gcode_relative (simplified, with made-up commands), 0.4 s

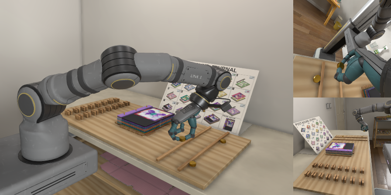R 335 -293 927, 1 0 -100, -82 57 -1, 8, tips 15 24 91, 15 52 92, 5 38 53. Base. Camera -265 -634 1254, 75 60 -28, 64 -77 5

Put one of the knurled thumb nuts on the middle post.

G91 G1 X54.5 Y95.2 Z15.3 A-0.1 B0.0 C-9.1 S0.0
M100 (thumb) 0.0 -1.0 1.0
M100 (index) 0.6 1.0 0.2
